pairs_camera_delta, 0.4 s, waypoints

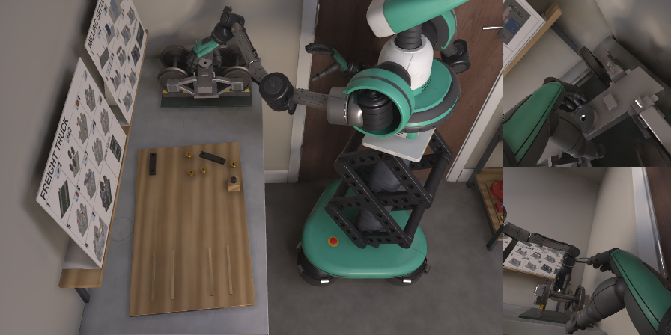R 219 -373 1805, -96 29 -3, -21 -75 -62, 96, tips 15 -12 123, 21 106 124, 4 106 125, -13 107 122, -28 104 102. L -165 -372 1800, 1 63 78, 100 -2 0, 81, tips 15 1 124, 21 -95 126, 4 -95 126, -13 -95 121, -27 -94 107. Base. Camera 1299, -1 -61 -79

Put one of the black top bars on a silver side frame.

R: position x=+0 y=+0 z=+0 thumb thumb_x=+0 thumb_y=+0 thumb_z=+0 index index_x=+0 index_y=+0 index_z=+0 middle middle_x=+0 middle_y=+0 middle_z=+0 ring ring_x=+0 ring_y=+0 ring_z=+0 little little_x=+0 little_y=+0 little_z=+0 | L: position x=-1 y=-20 z=-38 rotation rx=+0.3 ry=+0.9 rz=+0.6 grip=-1 thumb thumb_x=+0 thumb_y=+0 thumb_z=+0 index index_x=+0 index_y=+0 index_z=+0 middle middle_x=+0 middle_y=+1 middle_z=+0 ring ring_x=+0 ring_y=+0 ring_z=+0 little little_x=-1 little_y=-3 little_z=-1 | base forward=+0 left=+0 turn_left=+0.0
